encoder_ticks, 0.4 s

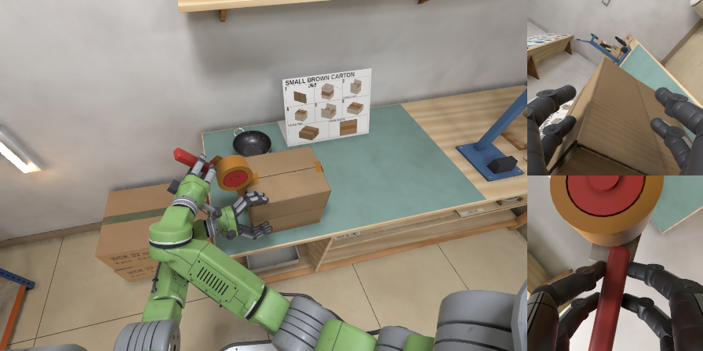R joints -55 1 37 68 -43 -82 -54, 571 135 1050, 96 -13 -26, -13 62 -77, 15, tips 20 -13 146, 18 18 145, -18 11 143, -18 -20 147. L joints 1 -10 34 49 117 -89 -46, 504 -34 898, 27 -96 -6, -55 -10 -83, 80, tips 18 48 147, 18 -48 147, -18 -50 147, -18 48 147. Torso joints 754. Base. Head -4 52. Camera 105 -2 1594, 62 -4 -79, -7 -100 0
1418,2065,2471,2821,1563,1110,1435,15,20,-13,146,18,18,145,-18,11,143,-18,-20,147,2063,1938,2435,2606,3377,1030,1528,80,18,48,147,18,-48,147,-18,-50,147,-18,48,147,754,0,0,2048,2004,2638

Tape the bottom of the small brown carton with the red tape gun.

1426,2058,2480,2831,1580,1106,1434,0,19,17,126,18,-29,116,-18,-26,118,-18,30,110,2066,1936,2433,2601,3376,1034,1537,80,18,49,147,18,-48,147,-18,-24,144,-18,49,147,754,0,0,2048,2004,2638
